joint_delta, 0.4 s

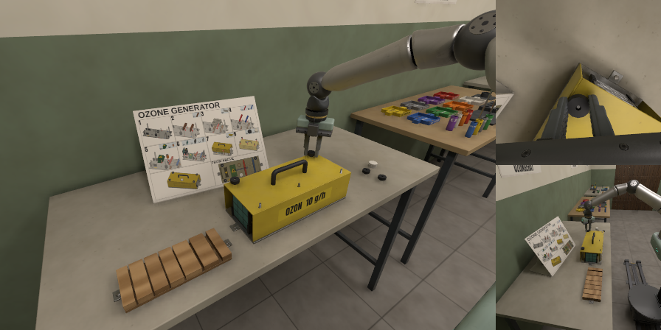R joints 35 60 47 74 -45 64 -110, 666 -105 116, 0 0 -100, -81 -59 0, 25. Torso joints 573. Base. Camera 129 468 511, 74 -44 -51, -52 -85 -1

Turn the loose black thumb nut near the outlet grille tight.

R456468408498588466971475 B500500500
